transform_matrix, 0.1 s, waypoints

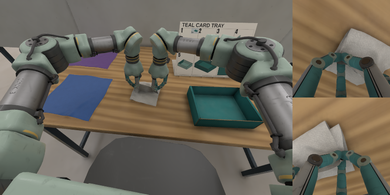R 557 22 846, 0 0 -100, -81 -58 0, 0, tips 0 -6 146, 3 3 147, -10 7 146. L 556 142 845, 0 0 -100, 88 -47 0, 1, tips 0 6 147, 4 -2 146, -11 -7 146. Base. Head 9 49. Camera 105 13 1277, 65 10 -75, 15 -99 0
right matrix: 0.582 -0.813 -0.001 0.557 -0.813 -0.582 -0.002 0.022 0.001 0.002 -1.000 0.846; gripper: 0.000; thumb: 0.000 -0.006 0.146; index: 0.003 0.003 0.147; middle: -0.010 0.007 0.146
left matrix: 0.475 0.880 0.000 0.556 0.880 -0.475 0.001 0.142 0.001 -0.001 -1.000 0.845; gripper: 0.001; thumb: 0.000 0.006 0.147; index: 0.004 -0.002 0.146; middle: -0.011 -0.007 0.146
base: 0.000 0.000 0.000
head: 0.149 0.849

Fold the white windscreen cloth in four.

right matrix: 0.516 -0.857 -0.003 0.540 -0.857 -0.516 -0.003 0.025 0.001 0.004 -1.000 0.861; gripper: 0.017; thumb: 0.000 0.011 0.135; index: -0.021 -0.012 0.127; middle: 0.012 -0.006 0.130
left matrix: 0.542 0.840 -0.001 0.553 0.840 -0.542 0.000 0.149 -0.001 -0.001 -1.000 0.860; gripper: 0.018; thumb: 0.000 -0.013 0.134; index: -0.019 0.012 0.127; middle: 0.012 0.007 0.130
head: 0.152 0.850
